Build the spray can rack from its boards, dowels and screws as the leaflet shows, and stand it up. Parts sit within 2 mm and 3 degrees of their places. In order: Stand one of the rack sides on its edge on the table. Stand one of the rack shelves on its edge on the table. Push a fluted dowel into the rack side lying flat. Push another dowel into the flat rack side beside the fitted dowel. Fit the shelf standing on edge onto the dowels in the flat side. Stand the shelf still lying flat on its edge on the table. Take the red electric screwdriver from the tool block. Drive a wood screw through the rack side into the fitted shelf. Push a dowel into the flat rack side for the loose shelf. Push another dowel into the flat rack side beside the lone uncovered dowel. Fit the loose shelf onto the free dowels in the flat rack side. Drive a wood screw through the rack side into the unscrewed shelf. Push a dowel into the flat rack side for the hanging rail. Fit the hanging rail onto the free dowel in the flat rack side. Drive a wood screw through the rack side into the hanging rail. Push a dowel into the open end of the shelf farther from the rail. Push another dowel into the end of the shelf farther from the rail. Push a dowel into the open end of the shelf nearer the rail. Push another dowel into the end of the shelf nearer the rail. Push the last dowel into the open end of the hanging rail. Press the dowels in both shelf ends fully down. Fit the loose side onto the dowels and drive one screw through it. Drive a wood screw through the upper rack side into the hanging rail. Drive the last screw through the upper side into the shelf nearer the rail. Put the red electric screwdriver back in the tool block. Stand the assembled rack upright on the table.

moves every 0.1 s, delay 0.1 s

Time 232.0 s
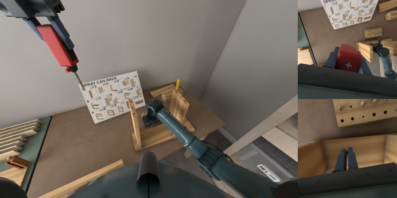C542 R500639336493598517591500543006e556604276 L431521332500597526600500500042e383497266 E500542

R524501448
R523501448
R524501449
R525501453
R529502462
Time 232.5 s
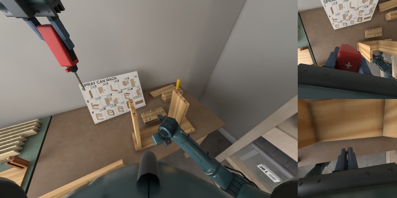C542 R513639310492598517591500542006e572611256 L431521332500597526600500500042e383497266 E500542

R532502472
R537503485
R541504497
R546505509
R548505517
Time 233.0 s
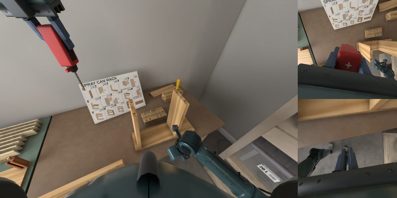C542 R530640298493598516591500542006e589607242 L431521332500597526600500500042e383497266 E500542

R551506522
R552506523
R551506523
R550505523
R548505525
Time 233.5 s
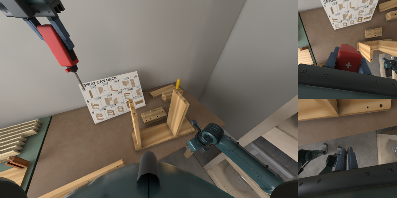C542 R556643308492598516590500543006e605597239 L431521332500597526600500500042e383497266 E500542

R543505527
R530504531
R515503535
R499501537
R489500536
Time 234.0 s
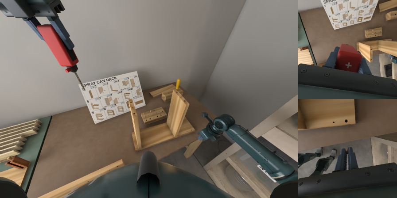C542 R574646326492598516590500543006e606594249 L431521332500597526600500500042e383497266 E500542

R487500531
R489500525
R492500517
R495500510
R498500504
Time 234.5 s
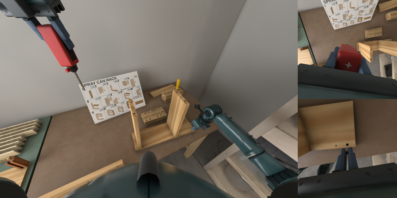C542 R569645338493598516590500543006e600596259 L431521332500597526600500500042e383497266 E500542

hold
hold
R499504502
R499509504
R499511503
